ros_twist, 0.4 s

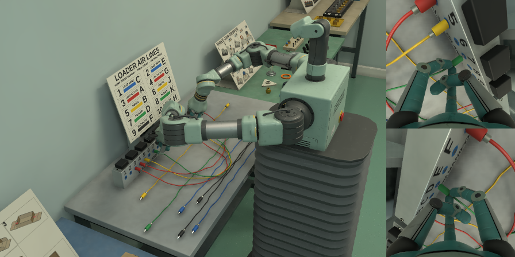R 621 -134 52, 36 0 -93, -93 0 -36, 15, tips 0 28 100, 9 2 143, -9 2 143. L 620 144 53, 36 0 -93, 93 0 36, 14, tips 0 -28 101, 8 -1 142, -8 -1 142. Base. Camera -312 1406 1160, 43 -72 -54, -87 -49 -5

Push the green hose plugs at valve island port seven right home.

right_twist: {linear: {x: 0.030, y: 0.001, z: 0.009}, angular: {x: 0.00, y: 0.00, z: 0.00}}
right_gripper: {position: 0.016}
right_thumb: {thumb_x: 0.000, thumb_y: 0.000, thumb_z: 0.000}
right_index: {index_x: 0.000, index_y: 0.000, index_z: 0.000}
right_middle: {middle_x: 0.000, middle_y: 0.000, middle_z: 0.000}
left_twist: {linear: {x: 0.030, y: 0.000, z: 0.007}, angular: {x: 0.00, y: 0.00, z: 0.00}}
left_gripper: {position: 0.017}
left_thumb: {thumb_x: 0.000, thumb_y: 0.000, thumb_z: 0.000}
left_index: {index_x: 0.000, index_y: 0.000, index_z: 0.000}
left_middle: {middle_x: 0.000, middle_y: 0.000, middle_z: 0.000}
cmd_vel: {linear: {x: 0.000, y: 0.000}, angular: {z: 0.000}}
